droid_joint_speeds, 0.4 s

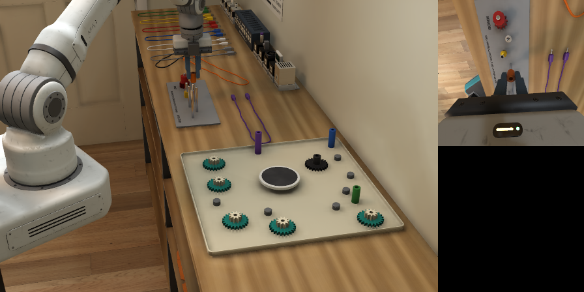R joints -24 55 69 0 56 144, 680 278 100, 1 1 -100, 86 -50 0, 17. Torso joints 580. Base. Camera -367 -1116 837, 55 67 -49, 77 -64 -1

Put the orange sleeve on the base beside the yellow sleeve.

[0.00, 0.02, 0.01, 0.00, -0.03, 0.00, 0.92, 0.000, 0.000, 0.000, 0.000]
